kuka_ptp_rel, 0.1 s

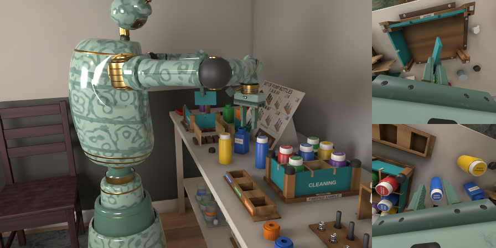R joints 99 44 -94 99 124 -105 58, 498 -216 991, 0 0 -100, -50 86 0, 40. L joints 85 71 -77 84 122 -110 25, 482 489 983, 0 -1 -100, 39 92 -1, 5. Torso joints 327. Base. Camera 79 -1315 1325, 16 95 -27, 98 -17 -4

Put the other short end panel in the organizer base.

L: PTP_REL {A1 -0.51, A2 1.34, A3 0.24, A4 -2.88, A5 0.10, A6 0.73, A7 0.72}
L: GRIP(0.2)
